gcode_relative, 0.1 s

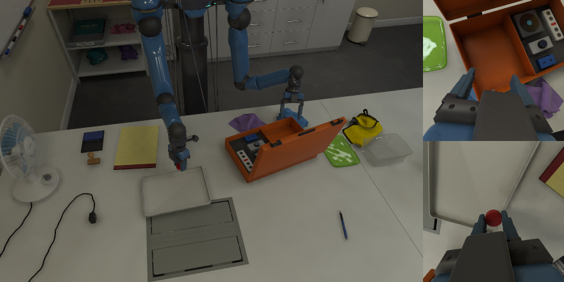R 592 -155 98, 2 -2 -100, -81 -58 0, 36. L 397 442 137, 55 -17 -82, -29 -96 0, 80. Base. Camera 1444 -143 1182, -67 11 -74, 16 99 0

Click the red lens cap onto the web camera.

T1 G91 G1 X-1.7 Y20.1 Z2.9 A-0.1 B0.0 C3.8 S0.0
